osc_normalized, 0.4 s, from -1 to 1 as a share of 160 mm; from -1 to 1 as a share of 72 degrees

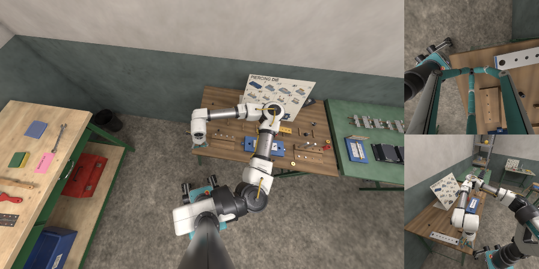R 414 -74 32, 0 0 -100, 44 -90 0, 9, tips 0 -11 199, 10 6 200, -9 5 199. Base. Camera 138 -20 938, 36 -10 -93, -26 -97 0

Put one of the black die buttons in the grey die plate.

[-0.138, -0.533, 0.135, 0.000, 0.000, 0.000, 1.00, 0.000, 0.000, 0.000, 0.000, 0.000, 0.000, 0.000, 0.000, 0.000, 0.000, 0.000, 0.000]
